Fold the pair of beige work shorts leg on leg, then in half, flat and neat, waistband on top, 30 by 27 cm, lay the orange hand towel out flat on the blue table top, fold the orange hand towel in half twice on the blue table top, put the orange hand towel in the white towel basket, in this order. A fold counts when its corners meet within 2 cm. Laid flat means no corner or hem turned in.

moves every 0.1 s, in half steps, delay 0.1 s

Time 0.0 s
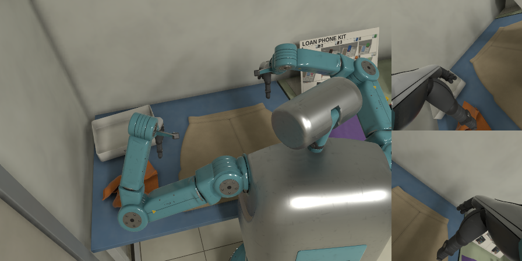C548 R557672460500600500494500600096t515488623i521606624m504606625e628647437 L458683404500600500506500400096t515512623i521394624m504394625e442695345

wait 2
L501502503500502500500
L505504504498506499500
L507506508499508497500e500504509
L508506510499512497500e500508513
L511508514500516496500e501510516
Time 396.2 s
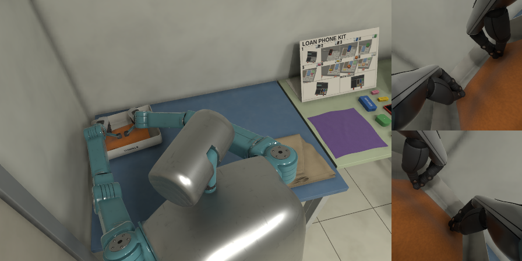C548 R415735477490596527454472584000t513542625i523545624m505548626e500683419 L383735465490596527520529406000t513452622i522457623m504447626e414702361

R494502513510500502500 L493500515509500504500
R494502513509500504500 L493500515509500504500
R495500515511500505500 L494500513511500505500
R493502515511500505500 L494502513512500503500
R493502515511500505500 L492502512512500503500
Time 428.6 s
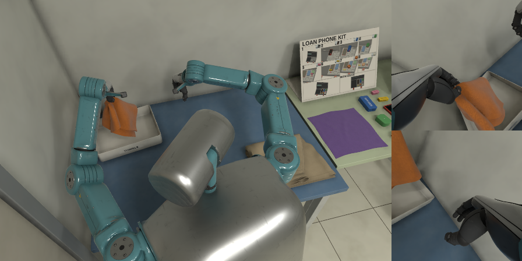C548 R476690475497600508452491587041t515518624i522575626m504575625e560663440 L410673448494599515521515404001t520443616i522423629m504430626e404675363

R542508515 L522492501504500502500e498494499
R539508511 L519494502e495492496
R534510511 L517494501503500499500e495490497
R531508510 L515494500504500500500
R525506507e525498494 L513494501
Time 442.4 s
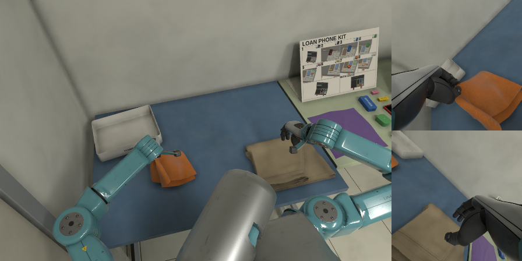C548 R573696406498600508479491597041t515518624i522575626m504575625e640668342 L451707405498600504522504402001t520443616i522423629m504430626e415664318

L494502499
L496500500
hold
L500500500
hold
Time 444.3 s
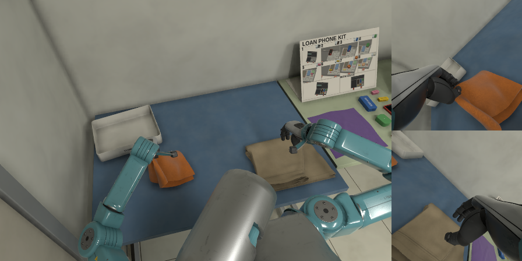C548 R572696406498600508479491597041t515518624i522575626m504575625e641668342 L450707405499600503521504402001t520443616i522423629m504430626e423690320

Le556550512
Le554542512
hold
L500500500
hold
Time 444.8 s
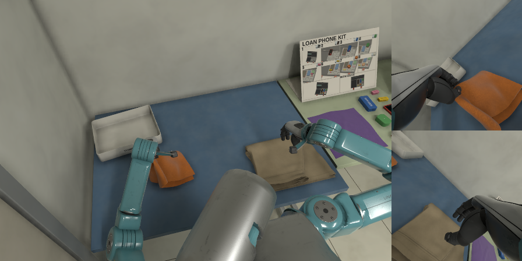C548 R573696406498600508479491597041t515518624i522575626m504575625e640668342 L450708405499600503522503402001t520443616i522423629m504430626e435701323

hold
hold
L501500494
L502500486
L505500480e486502492
L505500480e481500489
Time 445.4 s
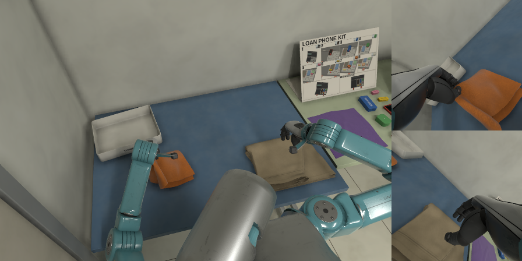C548 R573696406498600508479491597041t515518624i522575626m504575625e640668342 L450708402499600504521504402001t520443616i522423629m504430626e434702321

L503500479e481500489
L505500480e483500490
L502500481498500499500e483498490
L501502483e483498490
L499506484e483500490
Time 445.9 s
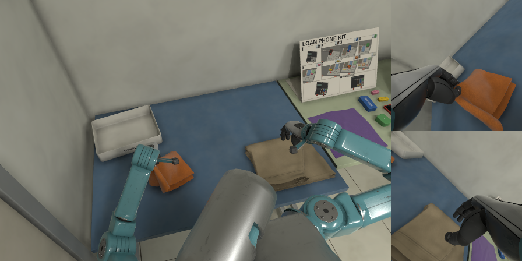C548 R573696406498600508479491597041t515518624i522575626m504575625e641668342 L451708398499600503521503402001t520443616i522423629m504430626e430702319

L500510487e482502487
L496518489e478502486
L493524492e473500481
L488524497e476496485
L487518505e483494490
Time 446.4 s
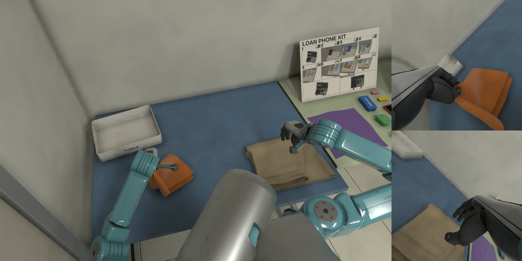C548 R572695406498600508479491597041t515518624i522575626m504575625e640668342 L449713395499600503522503402001t520443616i522423629m504430626e423702315

L485516513
R500500500 L485514519498500499500
L484512526
L483510527
L482512529
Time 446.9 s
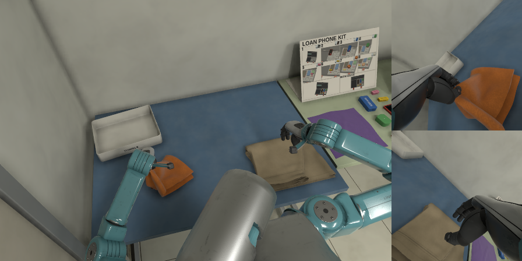C548 R573695405498600508479491597041t515518624i522575626m504575625e640668342 L445716400499600502521502402001t520443616i522423629m504430626e423700316

L483512527500500500500
L484514526498500499500
L483514523
L484514521
L485516519500500500500
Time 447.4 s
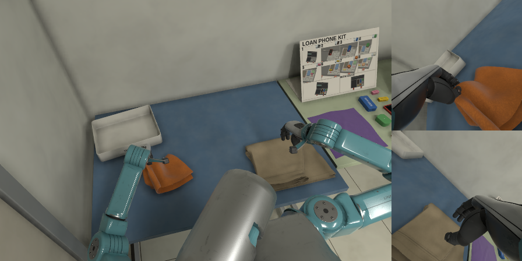C548 R573695405498600508479491597041t515518624i522575626m504575625e640668342 L441719406500600501521501402001t520443616i522423629m504430626e425699317

L485516519
L485516519
L485516517500500500500
L487516518
L488516517
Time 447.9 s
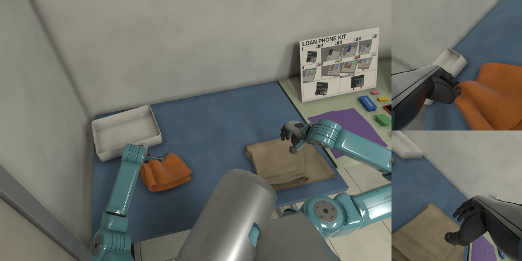C548 R572695405498600508479491597041t515518624i522575626m504575625e640668342 L437724411500600500521500402001t520443616i522423629m504430626e427697320

L488516517500500500500
L489516515
L490516513
L490514513
L492514512
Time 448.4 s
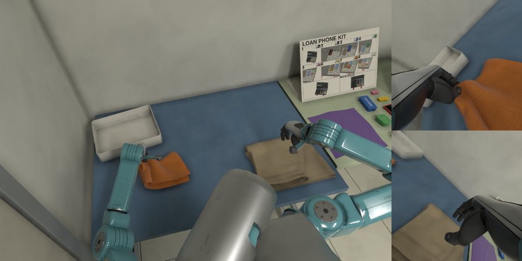C548 R572695405498600508479491597041t515518624i522575626m504575625e640668342 L434728415500600500521500402001t520443616i522423629m504430626e429696321

L492514512
L491514509
L494510508
L495508506
hold
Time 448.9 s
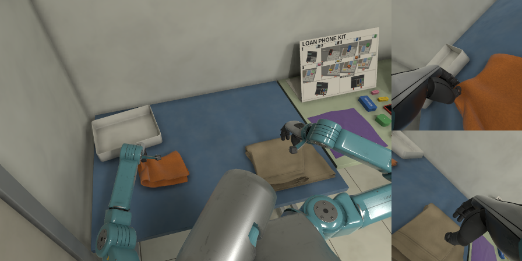C548 R572695405498600508479491597041t515518624i522575626m504575625e640668342 L432731418500600500521500402001t520443616i522423629m504430626e430696323

L499502502
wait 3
Rt504502500i500504500m500501500
Rt529517498i501522498m500512502
Rt549538485i503542491m500534502
Rt547556468i504555478m500563487
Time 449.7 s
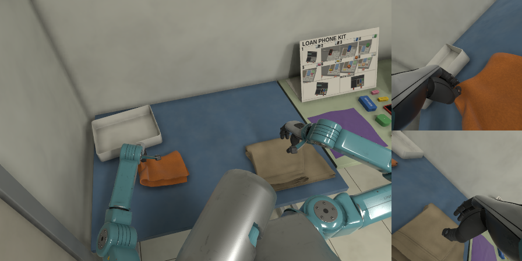C548 R573695405498600508479491597044t534527625i522589625m504583627e640668342 L432732418500600500521500402001t520443616i522423629m504430626e431696323

Rt519563457i503541477m501560477
Rt493550462i502521484m501534482
Rt485528480i501508493m501512491
Rt492508496i499499501m500501499
Rt497494506i494479517m499477513
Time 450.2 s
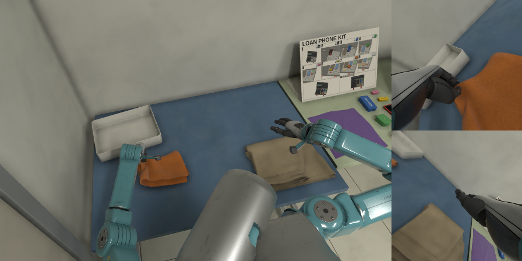C548 R572695405498600508479491597027t560601576i526640602m504647608e640668342 L432732418500600500521500402001t520443616i522423629m504430626e430696323

Rt492479512i490447527m499430514
Rt482466510i492426520m501405479
Rt470457500i498433506m503427452
Rt473464493i501462498
Rt482478493
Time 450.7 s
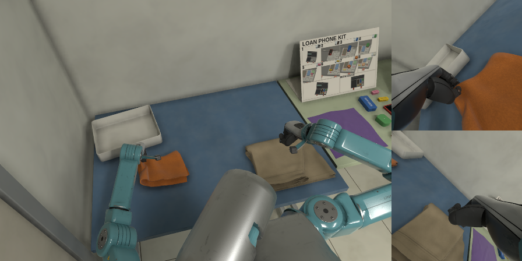C548 R572695405498600508479491597000t536562586i517559627m506545586e640668342 L432732418500600500521500402001t520443616i522423629m504430626e430696323

Ri500496499m500499494
Rt497497499i500498499
R493500501t497497499i500498499
R480502506500498500500i500497499
R467504509i500496499
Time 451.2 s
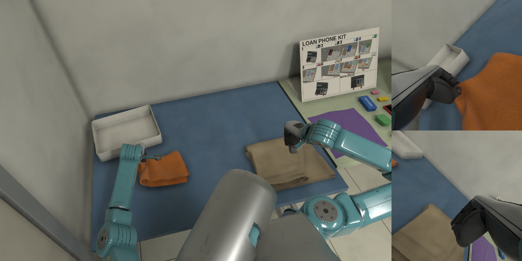C548 R572695406498600508479491597000t522545581i517551625m506543574e640668343 L432731418500600500521500402001t520443616i522423629m504430626e430696323

R458506509500498500500i501496499
R452508509500496500500i500499500
R447508509
R446508508500496500500
R441510508500496500500
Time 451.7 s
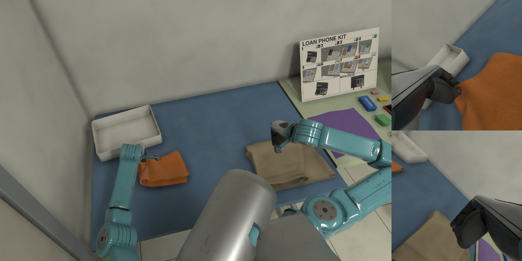C548 R558697408498600508475492597000t521544580i517548625m506543574e634666359 L432732418500600500521500402001t520443616i522423629m504430626e431696323

R437512504500496500500
R435514499502496501500
R432514495504494502500
R428516493504492502500
R427518491504492502500e443500557
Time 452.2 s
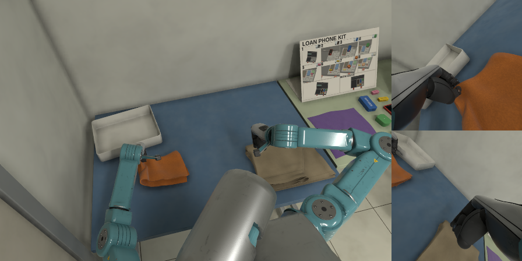C548 R541701408497599510471490595000t521544580i517548625m506543574e622667376 L432731418500600500521500402001t520443616i522423629m504430626e431696323

R425518490504492502500
R424518487505492503500
R423522486504492502500
R421524486504492502500
R423524486504492502500
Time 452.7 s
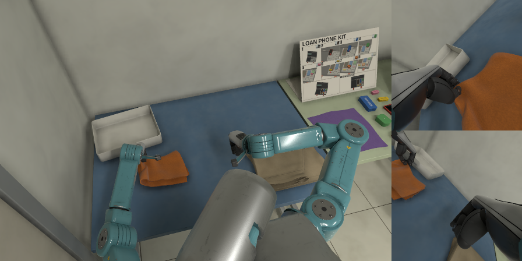C548 R522706406496599512465487593000t521544580i517548625m506543574e608668387 L432732418500600500521500402001t520443616i522423629m504430626e431696323

R423526485505492504500
R425528485503492503500e426514528
R427528486504492502500e427512524
R431526488505492503500
R433528487504492502500
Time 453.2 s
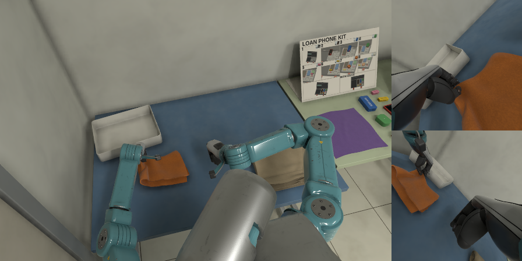C548 R501714402493598516458482589000t521544580i517548625m506543574e584673397 L432732418500600500521500402001t520443616i522423629m504430626e431696323

R437530489504492502500
R441530490504494502500
R444530492504494502500
R448530494e455516501
R454532494501498503500e457514498
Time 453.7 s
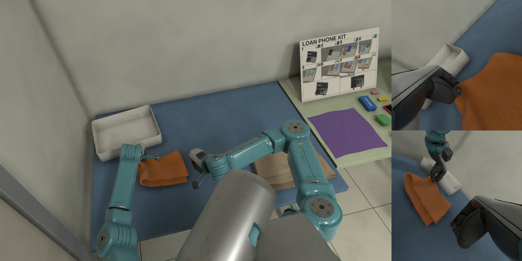C548 R485721400491598518453480586000t521544580i517548625m506543574e569679398 L432731418500600500521500402001t520443616i522423629m504430626e431696323

R460534495
R464532497
R468532498
R472528498
R479520497
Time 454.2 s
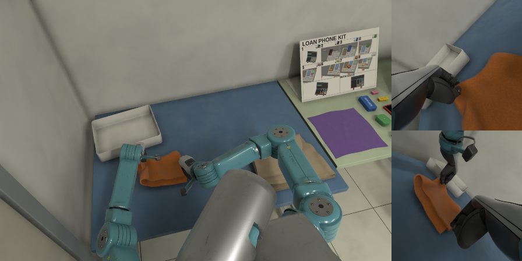C548 R476730399490598518453480586000t521544580i517548625m506543574e560683397 L432732418500600500521500402001t520443616i522423629m504430626e431695323

hold
R498502499
hold
hold
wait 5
R502504501504500502500
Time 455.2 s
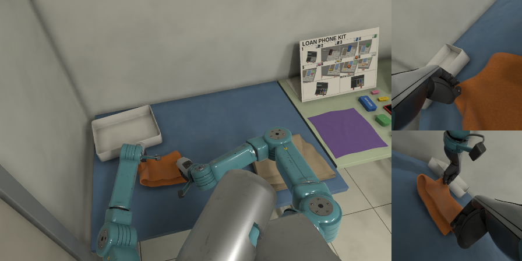C548 R475731399490598518453479586000t521544580i517548625m506543574e559684397 L432732418500600500521500402001t520443616i522423629m504430626e431695323

R503510499507500503500
R503516497509500504500
R502518496511500505500
R502520496512500508500
R502520496512500508500
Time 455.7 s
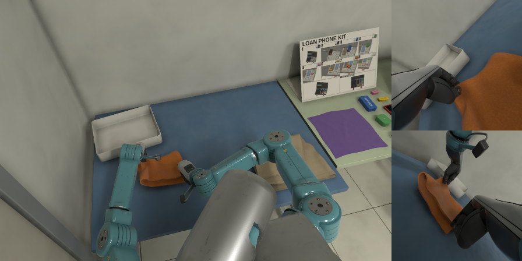C548 R475735399486595526455470584000t521544580i517548625m506543574e560688396 L432732418500600500521500402001t520443616i522423629m504430626e431695323

R501520498e499510497
R500520500504500502500e498506499
R499516502
R500512500
R500506500
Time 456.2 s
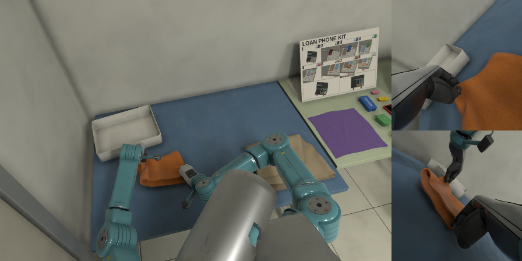C548 R475739399484594530455466583000t521544580i517548625m506543574e559690396 L432732418500600500521500402001t520443616i522423629m504430626e431696323

R502502501
R503500503
R504500506
R503500508
R503500508
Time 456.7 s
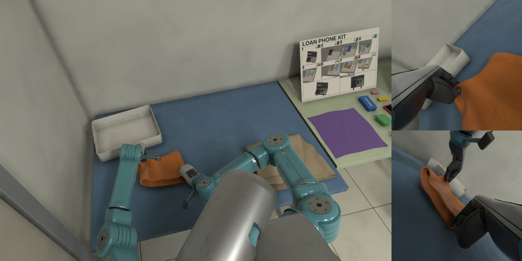C548 R476739400484594530455466583000t521544580i517548625m506543574e560690396 L432732418500600500521500402001t520443616i522423629m504430626e431696323

R505500509
R505500509
R504498511
R506498511
R506500511
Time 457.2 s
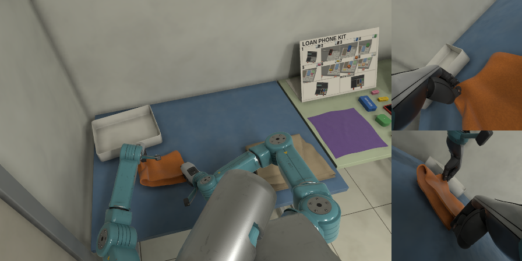C548 R477739402484594530455466583000t521544580i517548625m506543574e562690396 L432732418500600500521500402001t520443616i522423629m504430626e431696323

R504500511
R502500510
R503500508
R504500506
R502498505
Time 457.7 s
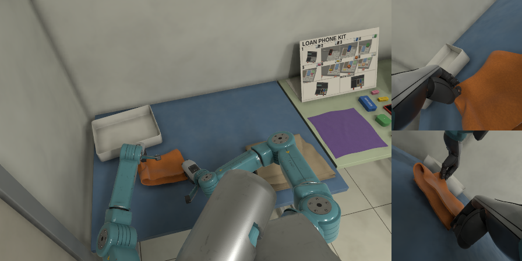C548 R478739404484594530455466583000t521544580i517548625m506543574e564689396 L432732418500600500521500402001t520443616i522423629m504430626e431696323

hold
hold
hold
R501496498
R502490496
R502486496498500499500
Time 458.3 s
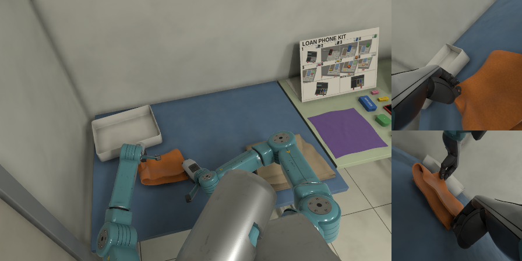C548 R478738404484594530455466583000t521544580i517548625m506543574e565689396 L432732418500600500521500402001t520443616i522423629m504430626e431696323

R502482496495500497500
R501480498492500494500e499478506
R501478498490500493500e497474505
R500478500489500495500
R500480500489500495500
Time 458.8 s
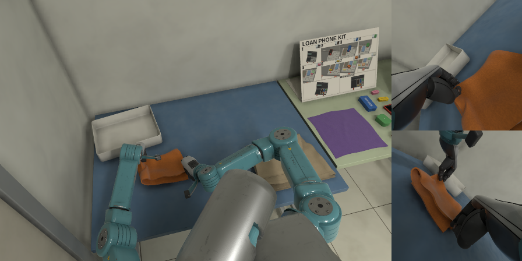C548 R478733404487596523454474585000t521544580i517548625m506543574e565684397 L432731418500600500521500402001t520443616i522423629m504430626e431695323

R500484500491500496500
R498486499493500497500
R500492500
R500496500
hold
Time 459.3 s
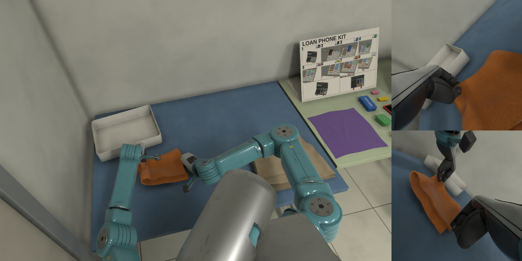C548 R479730403490598518453479586000t521544580i517548625m506543574e564682398 L432732418500600500521500402001t520443616i522423629m504430626e431695323

hold
Rt500500502i500503501m500500501
Rt499498518i499517504m500501512
Rt497481538i500532504m499509531
Rt496458540i502548499m498538546
Rt496448523i504537497m499559536
Rt498463506i502524496m499552517
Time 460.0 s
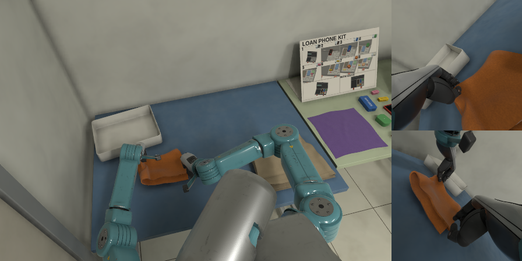C548 R479730403490598518453479586043t517517623i518586629m504565618e565682398 L432732418500600500521500402001t520443616i522423629m504430626e431695323

Rt499482498i503515496
Rt499493498
hold
hold
Rt500499500
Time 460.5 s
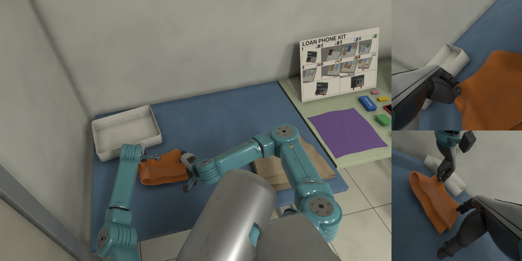C548 R479730403490598518453479586096t515488623i521603625m504606625e565682398 L432732418500600500521500402001t520443616i522423629m504430626e431695323

hold
hold
Rt500501500i500501500
Rt500506501i500495500m500494500
R497502501500502500500t500511501i500489500m500488500
R496504500498504499500t500515501i500488500m500488500
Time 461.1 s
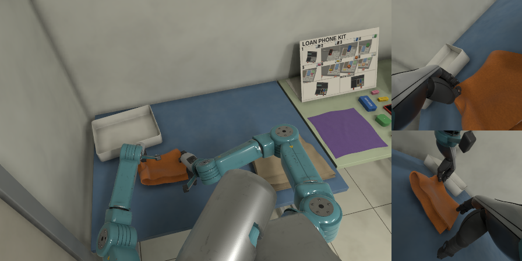C548 R478730403490598518454479586089t515494624i521597626m504600625e564682398 L432732418500600500521500402001t520443616i522423629m504430626e431695323

R495504497498506499500t500514501i500489500m500488500
R496504498498506499500t500513500i500488500m500488500
R496504498498506499500t500513500i500488500m500488500
R495506497499508497500t500512500i500489500m500488500
R495506497499508497500t500509500i500495500m500489500
